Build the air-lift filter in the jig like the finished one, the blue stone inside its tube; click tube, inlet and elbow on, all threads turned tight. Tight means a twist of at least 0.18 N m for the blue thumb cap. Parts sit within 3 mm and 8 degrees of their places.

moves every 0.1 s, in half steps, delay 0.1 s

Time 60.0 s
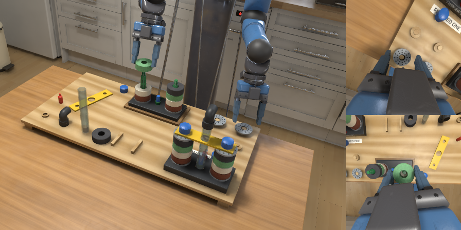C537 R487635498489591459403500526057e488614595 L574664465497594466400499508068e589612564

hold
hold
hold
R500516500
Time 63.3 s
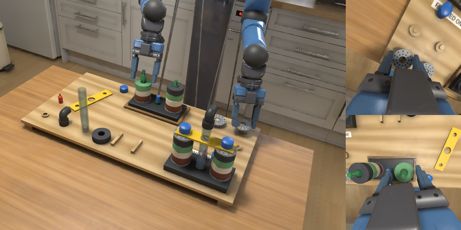C537 R487649499490591459403500524065e487613601 L572667466497594466400500509055e589612565

R468464549496482501500 L425444525500516500500
R440460550496478501500 L418440527500518500500
R422464541496478501500 L414440526500518500500
R411470527496478501500 L414442526502518501500
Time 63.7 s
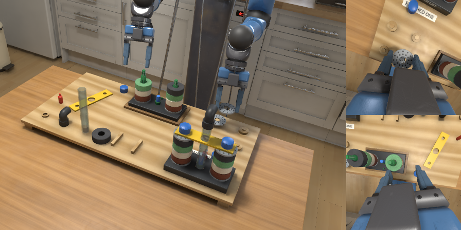C537 R478641509496589455401500511065e489612611 L555654472493594466402501522055e593612563

R406476517496480501500 L414446526502520501500
R403480514496480501500 L412446525501520502500
R403486514498480501500 L411448527501520502500
R407492513498480501500 L409452529500522500500
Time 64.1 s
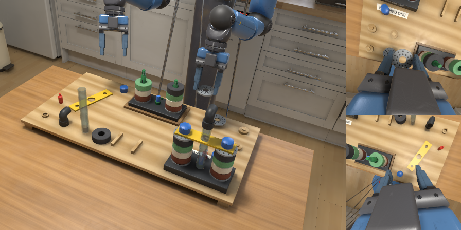C537 R458636514503588452400500494065e496612607 L536642478488594468407500536055e592613556

R427508509496482501500 L407460528500524500500
R453520505498486499500 L411470527502526501500
R478516504500492500500 L434494521502522501500
L461516512499516502500
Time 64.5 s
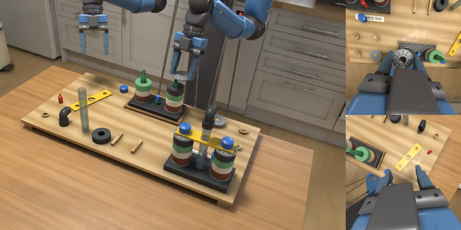C537 R444638516510587451402501482065e493614597 L516635484483594471415501552055e584614547

L484516506499508502500
hold
hold
L500500500
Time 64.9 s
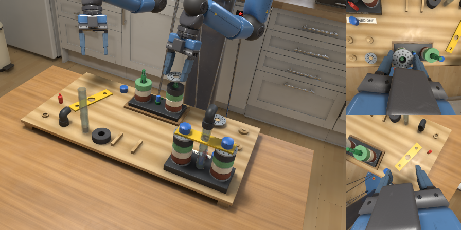C537 R444638516509587451402500482065e492614597 L513637485481594472417500556055e583614546

L500504500
L502516501
L503530503
L503534503
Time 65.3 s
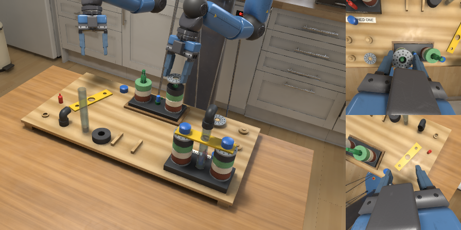C537 R443638516509587451402500482065e492614597 L513640485481594472417500556055e584614546

L502532501
L500518500
L500506500
hold
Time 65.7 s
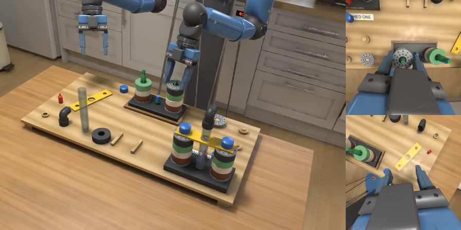C537 R444638516509587451402500482065e492614597 L513645485481594472417500556055e586614548

hold
L500500500500500500512
hold
hold
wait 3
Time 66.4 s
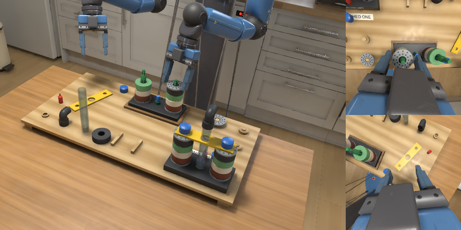C537 R444638516509587451402500482065e492614597 L513645485481594472417500556067e586614548

R505500504500506500500 L501492502
R512498508500514500500 L505480505
R517498499502524501500 L523474515500498500500
R519498476502532501500 L551476525500494500500
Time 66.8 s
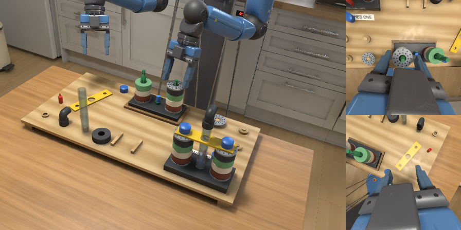C537 R445638516506587451401500489065e494613599 L514643486481594472417500556067e586614548

R517498453502536501500 L577488515500492500500
R513500433502536501500 L594508489500490500500
R509500417502536499500 L597526465501490498500
R507500408502538499500 L593540451501490498500
